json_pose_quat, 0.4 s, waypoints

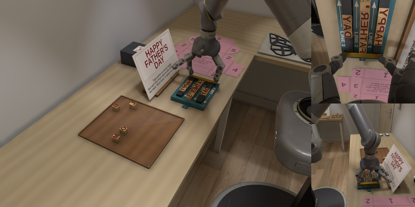R 459 -296 63, -1 0 -100, 99 -14 -1, 94, tips 0 -62 177, 30 125 157, 0 55 178, -30 124 157. Camera 294 713 697, 28 -73 -63, -93 -36 0
{"arm": {"position": [0.459, -0.296, 0.063], "rotation": [0.004, -0.756, -0.654, 0.002], "gripper": 0.094, "thumb": [0.000, -0.062, 0.177], "index": [0.030, 0.125, 0.157], "middle": [0.000, 0.055, 0.178], "ring": [-0.030, 0.124, 0.157]}}

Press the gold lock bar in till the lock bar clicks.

{"arm": {"gripper": 0.087, "thumb": [0.000, -0.058, 0.176], "index": [0.030, 0.125, 0.158], "middle": [0.000, 0.053, 0.178], "ring": [-0.030, 0.125, 0.157]}}
